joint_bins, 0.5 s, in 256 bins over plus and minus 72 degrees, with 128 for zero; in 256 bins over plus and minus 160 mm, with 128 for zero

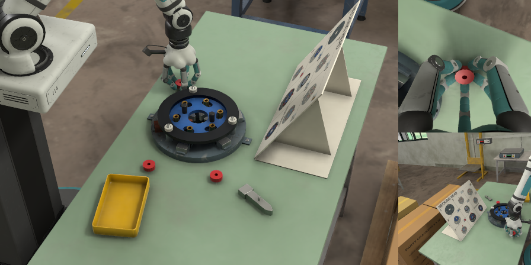R joints -44 37 119 0 24 -6, 377 313 815, 0 0 -100, 64 77 0, 29, tips 0 -22 146, 21 -7 146, 13 19 146, -13 18 146, -22 -7 146. Torso joints 698. Base. Camera 963 -1196 2108, -24 69 -68, 95 31 -2

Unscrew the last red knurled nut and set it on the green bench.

128 128 128 127 127 132 50 128 123 130 135 127 131 130 131 129 126 132 130 121 127 131 128 128 128 128
